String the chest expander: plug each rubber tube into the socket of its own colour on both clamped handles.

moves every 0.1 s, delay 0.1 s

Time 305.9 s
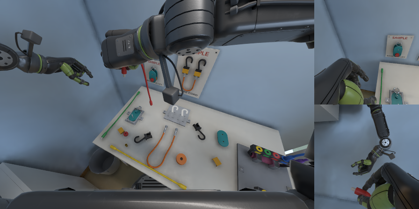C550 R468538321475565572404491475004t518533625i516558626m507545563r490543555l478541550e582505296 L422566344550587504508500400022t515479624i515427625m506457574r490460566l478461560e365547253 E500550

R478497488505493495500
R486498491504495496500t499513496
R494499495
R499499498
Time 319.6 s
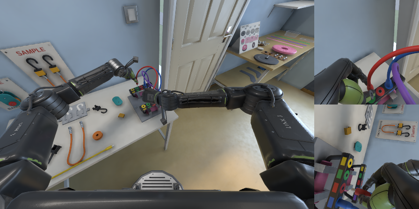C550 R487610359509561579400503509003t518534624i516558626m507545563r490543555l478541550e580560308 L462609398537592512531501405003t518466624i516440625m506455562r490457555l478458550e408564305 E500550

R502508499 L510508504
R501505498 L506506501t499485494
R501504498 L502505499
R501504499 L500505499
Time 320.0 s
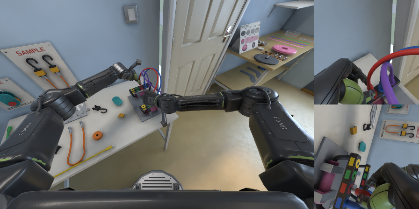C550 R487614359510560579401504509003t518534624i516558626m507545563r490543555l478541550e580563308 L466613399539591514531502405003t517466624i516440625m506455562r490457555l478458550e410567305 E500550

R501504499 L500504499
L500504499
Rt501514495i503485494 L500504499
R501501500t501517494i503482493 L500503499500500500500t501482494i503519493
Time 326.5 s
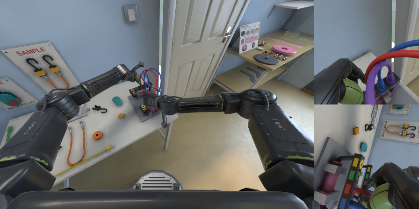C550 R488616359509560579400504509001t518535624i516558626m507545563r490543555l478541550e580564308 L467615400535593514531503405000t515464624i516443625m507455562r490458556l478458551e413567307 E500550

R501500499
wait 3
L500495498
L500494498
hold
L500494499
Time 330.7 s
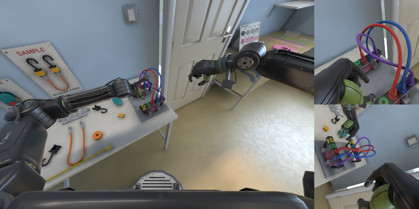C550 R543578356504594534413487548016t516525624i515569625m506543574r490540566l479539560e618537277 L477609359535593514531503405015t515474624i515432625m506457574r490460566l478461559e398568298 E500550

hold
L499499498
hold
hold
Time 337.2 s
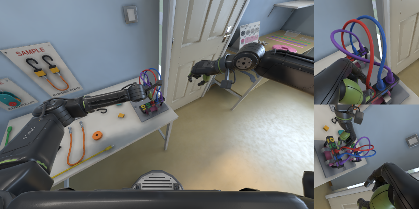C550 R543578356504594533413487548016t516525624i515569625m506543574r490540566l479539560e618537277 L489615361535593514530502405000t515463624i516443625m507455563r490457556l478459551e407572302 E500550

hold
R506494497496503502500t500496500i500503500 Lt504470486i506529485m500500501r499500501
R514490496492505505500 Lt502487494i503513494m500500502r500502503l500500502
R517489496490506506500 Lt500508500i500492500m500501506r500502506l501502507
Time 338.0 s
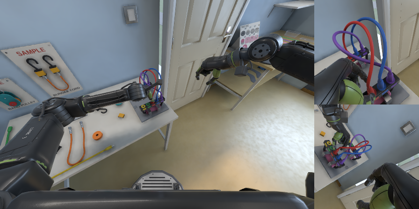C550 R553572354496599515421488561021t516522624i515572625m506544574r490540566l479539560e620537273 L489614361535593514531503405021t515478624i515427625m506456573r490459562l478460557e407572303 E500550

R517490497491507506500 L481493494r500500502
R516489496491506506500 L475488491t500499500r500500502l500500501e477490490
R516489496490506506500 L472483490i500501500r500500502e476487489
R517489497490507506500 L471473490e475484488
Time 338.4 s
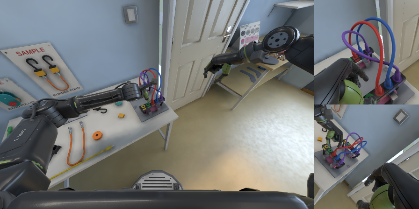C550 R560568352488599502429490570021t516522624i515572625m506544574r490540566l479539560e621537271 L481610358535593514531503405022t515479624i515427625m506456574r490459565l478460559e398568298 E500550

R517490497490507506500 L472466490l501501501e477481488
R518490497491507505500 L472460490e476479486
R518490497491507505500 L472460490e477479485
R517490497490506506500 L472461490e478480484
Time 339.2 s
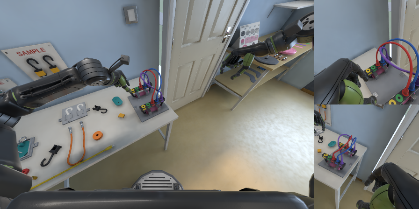C550 R573561351472594481443499582021t516522624i515572625m506544574r490540566l479539560e622536270 L460584352535593514531502405022t515479624i515427625m506456574r490459566l479461560e383555288 E500550

hold
hold
R499499498500500500500
hold
R499498498
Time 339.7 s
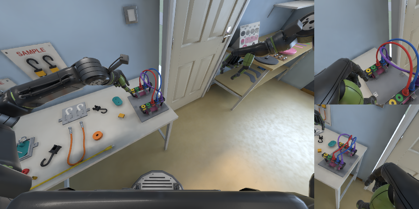C550 R573562350472594481443500582021t516522624i515572625m506544574r490540566l479539560e622536270 L461584352535593514531502405022t515479624i515427625m506456574r490459566l479461560e383555288 E500550

R499499498
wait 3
E506498
E524492
E553482
E585472
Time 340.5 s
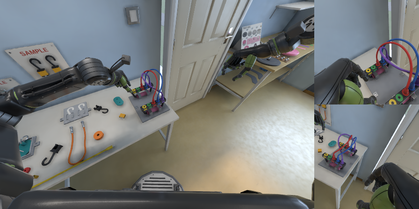C549 R579562346471594482447500585021t516522624i515572625m506544574r490540566l479539560e624537263 L467584353536593512526502403022t515479624i515427625m506456574r490459566l479461560e386555294 E503549

E615462
E638454
E653449
E659447
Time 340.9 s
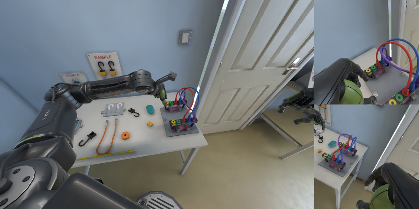C541 R618565302466594495486500599021t516522624i515572625m506544574r490540566l479539560e626539208 L518587353537593497485502401022t515479624i515427625m506456574r490459566l479461560e420558330 E526541

E656448
E642452
E621460
E593469
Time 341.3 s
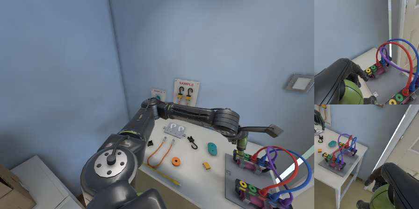C527 R635570199472594519556500583021t516522624i515572625m506544574r490540566l479539560e579545123 L596593304525593473423502437022t515479624i515427625m506456574r490459566l479461560e508563353 E569527

E560480
hold
hold
hold
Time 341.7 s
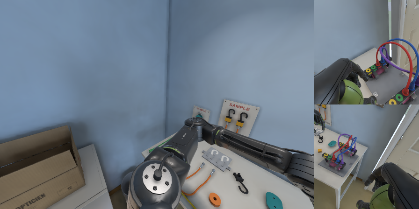C522 R624573163478594526576500566021t516522624i515572625m506544574r490540566l479539560e549547105 L613595275517593467409502459022t515479624i515427625m506456574r490459566l479461560e541566345 E584522

hold
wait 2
E499500
E490503
E470510
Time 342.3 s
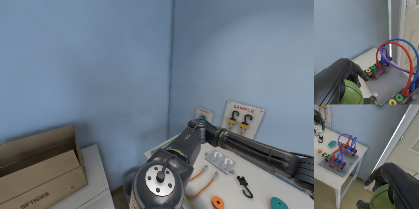C522 R624573163478594526575500566021t516522624i515572625m506544574r490540566l479539560e549547105 L613595275517593467409502459022t515479624i515427625m506456574r490459566l479461560e541566345 E584522

E441520
E409531
E380540
E358547
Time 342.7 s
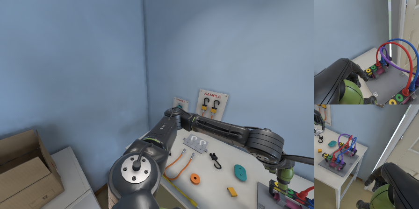C529 R637570208471594517550500586021t516522624i515572625m506544574r490540566l479539560e585544129 L590592310527593474427502432022t515479624i515427625m506456574r490459566l479461560e500563354 E565528

E345552
E341553
E346552
E361546
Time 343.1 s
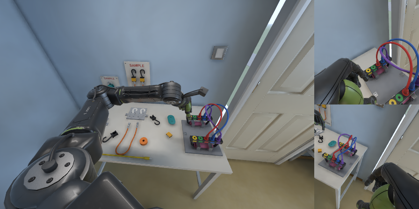C540 R623565291466594498494500600021t516522624i515572625m506544574r490540566l479539560e624540197 L528588350537593494477502403022t515479624i515427625m506456574r490459566l479461560e429558336 E531540

E383539
E413529
E447518
hold
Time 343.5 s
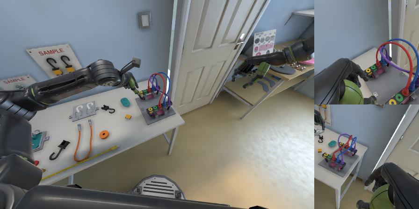C549 R579562345471594482448500585021t516522624i515572625m506544574r490540566l479539560e624537263 L467584353536593512525502403022t515479624i515427625m506456574r490459566l479461560e386555294 E503549

hold
hold
hold
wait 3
B501500503
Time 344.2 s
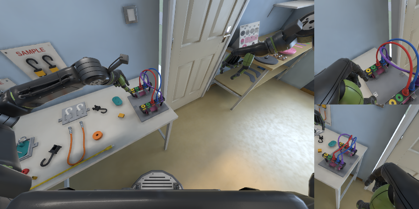C550 R573562350472594481443500582021t516522624i515572625m506544574r490540566l479539560e622536270 L460584352535593514531502405022t515479624i515427625m506456574r490459566l479461560e383555288 E500550

B503501509
B506502518
B508502525
B510503532
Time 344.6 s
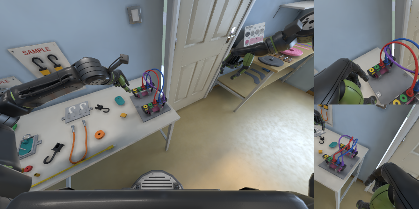C550 R573562351472594481443500582021t516522624i515572625m506544574r490540566l479539560e622536271 L460584352535593514531503405022t515479624i515427625m506456574r490459566l479461560e383555289 E500550

B512504539
B515504546
B517505552
B518506557
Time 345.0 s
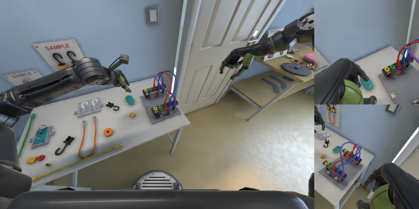C550 R573562351472594481443500582021t516522624i515572625m506544574r490540566l479539560e623536267 L460584352535593514531502405022t515479624i515427625m506456574r490459566l479461560e384555290 E500550

B520507563
B521507568
B523507573
B524508575
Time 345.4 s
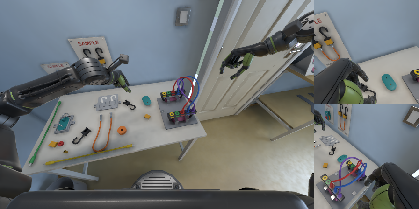C550 R573562350472594481443500582021t516522624i515572625m506544574r490540566l479539560e622536270 L460584352535593514531502405022t515479624i515427625m506456574r490459566l479461560e383555288 E500550

B525508578
B525509581
B526509584
B526509584
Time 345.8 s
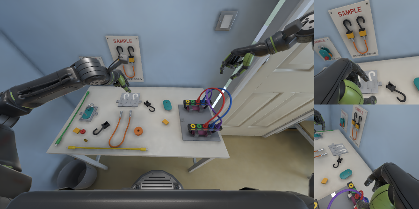C550 R573562350472594481443500582021t516522624i515572625m506544574r490540566l479539560e622536270 L460584352535593514531502405022t515479624i515427625m506456574r490459566l479461560e382555288 E500550

B526509584
B526509585
B526509584
B526509582
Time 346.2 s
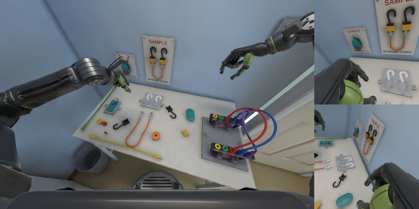C550 R573562350472594481443500582021t516522624i515572625m506544574r490540566l479539560e624536264 L460584351535593514531502405022t515479624i515427625m506456574r490459566l479461560e385555290 E500550

B525509580
B524508577
B523507573
B522507569
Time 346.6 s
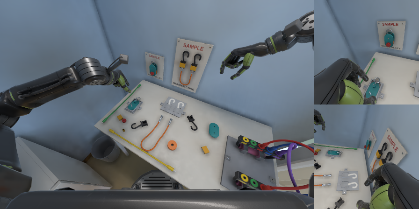C550 R573562350472594481443500582021t516522624i515572625m506544574r490540566l479539560e622536270 L460584351535593514531502405022t515479624i515427625m506456574r490459566l479461560e383555288 E500550

B520507564
B519506559
B517505555
B515504548
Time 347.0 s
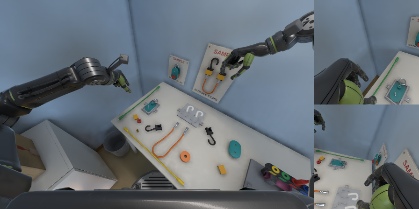C550 R573562350472594481443500582021t516522624i515572625m506544574r490540566l479539560e623536266 L460584351535593514531502405022t515479624i515427625m506456574r490459566l479461560e384555289 E500550

B513504541
R500498498 B511503534
B509503528
B506502520
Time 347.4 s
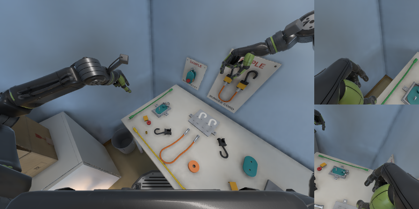C550 R573562350472594481443500582021t516522624i515572625m506544574r490540566l479539560e622536270 L460584351535593514531502405022t515479624i515427625m506456574r490459566l479461560e383555288 E500550

B504501512
hold
hold
hold
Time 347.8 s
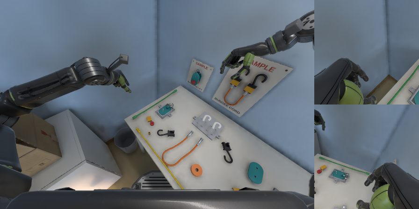C550 R573562350472594481443500582021t516522624i515572625m506544574r490540566l479539560e622536270 L460584351535593514531502405022t515479624i515427625m506456574r490459566l479461560e383555288 E500550

hold
hold
hold
R479509498499499502500 L479491495500503498500
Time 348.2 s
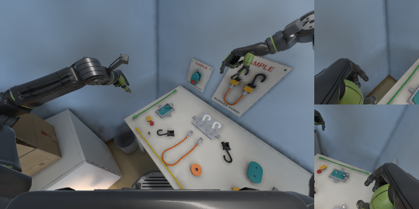C550 R573562350472594481443500582021t516522624i515572625m506544574r490540566l479539560e622536270 L460584352535593514531502405022t515479624i515427625m506456574r490459566l479461560e383555288 E500550

R459519496498499503500 L459482489500506496500
R449523495498499504500 L449478487501508495500
R449522495499499504500 L449479487501508495500
R450523496499499504500e492504515 L451479488501508495500
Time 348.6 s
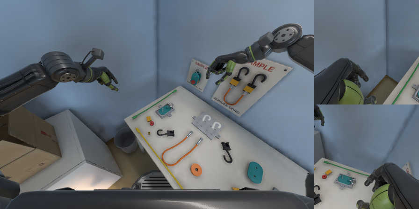C550 R554571349467592478441499581021t516522624i515572625m506544574r490540566l479539560e621539274 L442576347542590510521501402022t515479624i515427625m506456574r490459566l479461560e370552269 E500550

R452523496498499504500e490503517 L453479489500508495500
R453523496498499505500e488503519 L453479489500507496500
R452525496498499505500 L456480489500507496500
R452524496498498505500 L473487492501505497500
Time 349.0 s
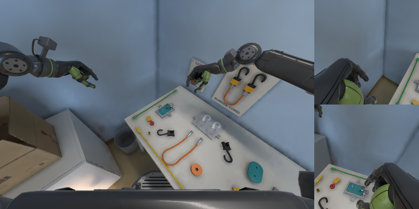C550 R535580347463589474440498580021t516522624i515572625m506544574r490540566l479539560e617540280 L425569343548587506512500401022t515479624i515427625m506456574r490459566l479461560e365549255 E500550

R452524496498498504500 L490495496
R452523497499499504500e479506524 L500499499
R453523497499499505500e477507524 Le500499502
R453523496498499505500e474510525
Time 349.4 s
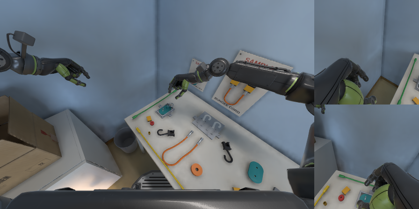C550 R514590346458586471438497579021t516522624i515572625m506544574r490540566l479539560e609542290 L420566342550586505509500400022t515479624i515427625m506456574r490459566l479461560e364547250 E500550

R452523496498499505500
R452525495499499504500
R452524496499499504500
R453524496498499504500e466515520
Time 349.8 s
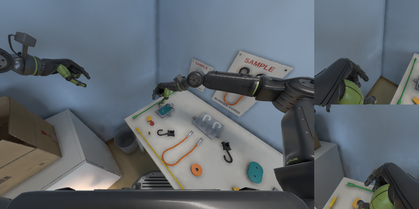C550 R493601344453582467437495577021t516522624i515572625m506544574r490540566l479539560e598548301 L420567342550586505509500400022t515479624i515427625m506456574r490459566l479461560e364547250 E500550

R454524496498499505500e464517518
R457526498499499504500
R463528500499500503500
R471530502499500503500
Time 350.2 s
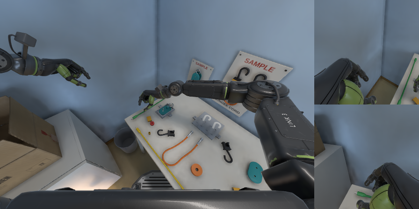C550 R473613343449578463436494576021t516522624i515572625m506544574r490540566l479539560e582556309 L420567342550586505509500400022t515479624i515427625m506456574r490459566l479461560e364547250 E500550

R479532504
R486532505
R491532506
R494532507
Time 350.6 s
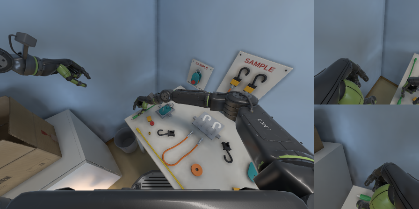C550 R464628345448576463436493576021t516521624i515572625m506544574r490540566l479539560e569573309 L420567342550586505509500400022t515479624i515427625m506456574r490459566l479461560e365547250 E500550

R495529507
R498518504
hold
hold
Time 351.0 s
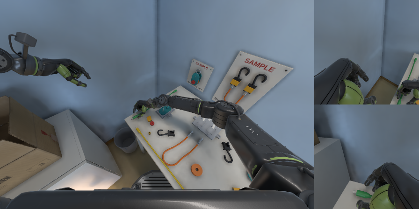C550 R462636348447576463436493576021t516521624i515572625m506544574r490540566l479539560e565580307 L420567342550586505509500400022t515479624i515427625m506456574r490459566l479461560e365547250 E500550

R501498499
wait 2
R501498500 L502499499
R502498500 L503499499
hold
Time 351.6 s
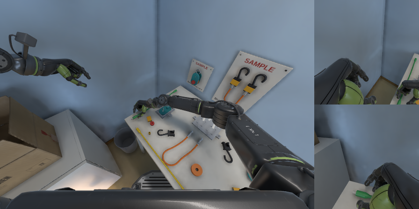C550 R462636348447577463436493576021t516521624i515572625m506544574r490540566l479539560e565580307 L421567342550586505509500400022t515479624i515427625m506456574r490459566l479461560e365547250 E500550

hold
hold
R498503500t500504500i500495500
R496507500500499500500e490505499
R495508500e488507499
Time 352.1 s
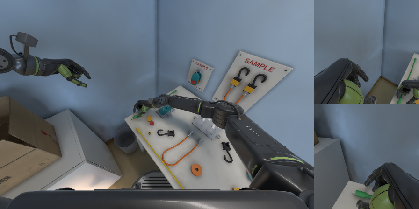C550 R462637348447577463436493576018t516523624i515570625m506544574r490540566l479539560e563581307 L421567342550586505509500400022t515479624i515427625m506456574r490459566l479461560e365547250 E500550

R495508501t500499500i500499500e489508498
R496508500500500501500t500508499i501491498m500500499r500500499l500500499e490508497
R498508500t499502500i499499500m500500501r499500500l501500500
R500507500t500509498i501490497m500500499r500500499l500500499
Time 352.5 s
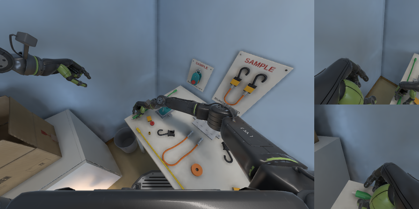C550 R460641349447576462435493576010t516528624i516563625m506544574r490540566l479539559e560584305 L421567342550586505509501400022t515479624i515427625m506456574r490459566l479461560e365547250 E500550

R500506499t499498501i499504501m500500501r500500501l500500501
R501506499
R501506499
R502505498
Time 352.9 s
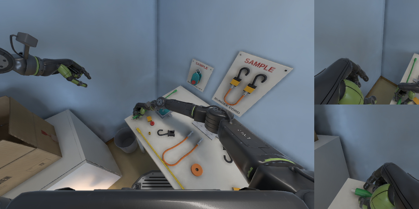C550 R459644349447576463436492576011t516529624i515565625m506544574r490540567l478539560e558586305 L421567342550586505509500400022t515479624i515427625m506456574r490459566l479461560e365548250 E500550

Rt498497501r500500499 L501499499
Rt497496501
Rt496495501
R500503497t496502501i500495500
R500502496501499499500
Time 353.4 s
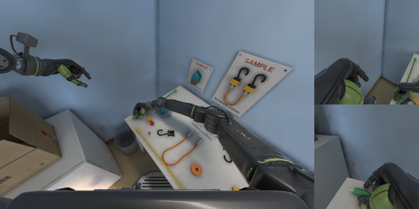C550 R459644350447576462436493576011t518530624i515566625m506544575r490540566l478539560e558587305 L421567342550586505509500400022t515479624i515427625m506456574r490459566l479461560e364548250 E500550

R500501495t497504500i501494500
Rt497505500i501494500
Rt498505500i501496500
Rt498509497i501491497m500500499r500500499l501500499
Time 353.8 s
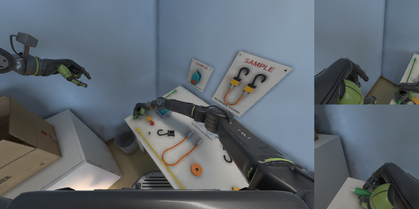C550 R459644349448577462435493576005t517533625i516561626m506544575r490540566l478539560e558586305 L421567342550586505509500400022t515479624i515427625m506456574r490459566l479461560e364548250 E500550

Rt500517493i503482493m500500497r500500497l501500497
Rt500525489i504475488
Rm500500497r500500497l501500497
Rt500525490i503476489m500500497r500500497l501500497
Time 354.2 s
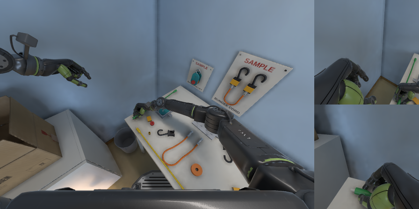C550 R459644349448577462435493576002t518535624i518559625m506544572r490540563l479539557e558586305 L421567342550586505509500400022t515479624i515427625m506456574r490459566l479461560e365548250 E500550

Rm500500497
R501500499t501525490m500500497r500500497l500500498
R502495499m500500497l500500498
R503488500m500500497r500501497l500501498
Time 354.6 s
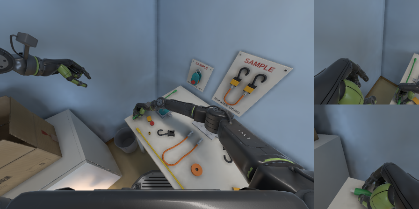C550 R459644349448577462435493575002t517535624i517558625m506544568r490540560l479539554e559586305 L421567342550586505509500400022t515479624i515427625m506456574r490459566l479461560e365548250 E500550

R504483501t502522491i502479491m500500497l500501498
R504482501t502515495i501487495m500500497r500501498
R503482501t502512496i501490496r500501498l500501499
R503484501m500501498l500501499
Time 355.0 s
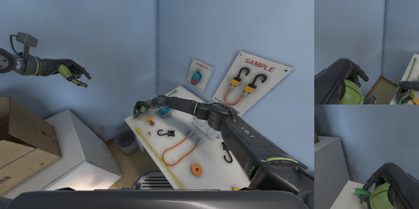C550 R460639349448577463435493576002t517534624i516559625m507544565r490541557l479540552e561582306 L421567342550586505509500400022t515479624i515427625m506456574r490459566l479461560e365547250 E500550

R502490500r499501499l500501499
R501496499t501511497r499502499l500501499
hold
hold
